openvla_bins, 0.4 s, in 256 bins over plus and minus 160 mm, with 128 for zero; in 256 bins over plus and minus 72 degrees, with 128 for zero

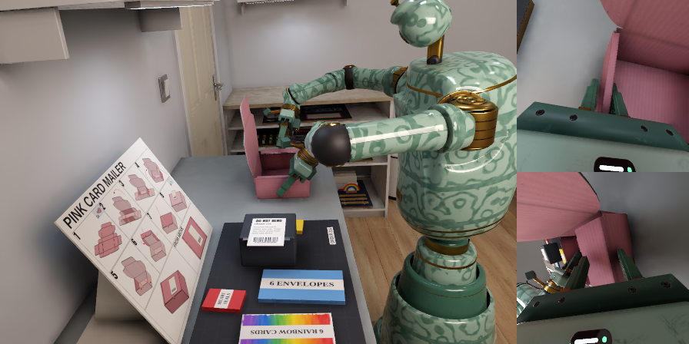R 75 -84 1422, -26 91 -32, 11 36 93, 52. L 68 52 1237, -57 73 37, 9 -39 92, 20. Base. Camera 546, -7 -92 -37

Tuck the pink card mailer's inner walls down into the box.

128 136 127 159 127 128 121 128 128 128 128 128 128 47 128 128 128
